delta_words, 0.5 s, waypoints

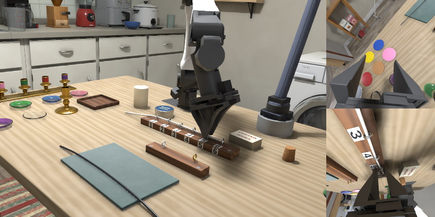R 125 291 711, 30 91 -28, 68 0 73, 21. L 267 150 366, -70 63 -33, 9 55 83, 75. Camera 326, 2 31 95, 100 -5 0

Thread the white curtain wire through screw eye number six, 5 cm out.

R right 9 down 1 near 9 tipright 1 L right 0
